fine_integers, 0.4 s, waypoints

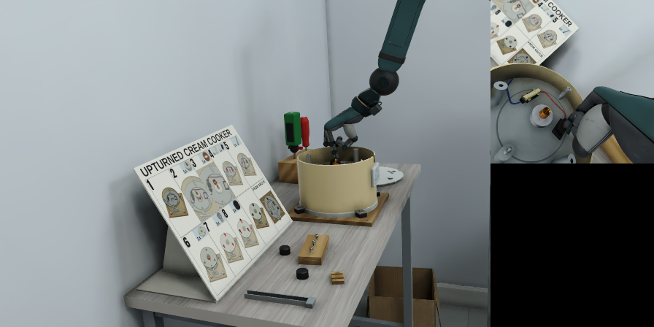R 174 -501 140, 2 -9 -100, 19 -98 9, 0, tips 21 44 80, 17 48 125, 6 44 75. Base. Camera 1490 23 499, -82 -52 -25, -51 86 -10
17367,-50057,14003,30384,2926,168,0,2094,4379,8044,1709,4829,12469,597,4362,7473,0,0,0

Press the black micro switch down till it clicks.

17553,-51634,15104,30208,3957,-758,0,2089,4383,8044,1737,4863,12493,587,4337,7485,8,0,4
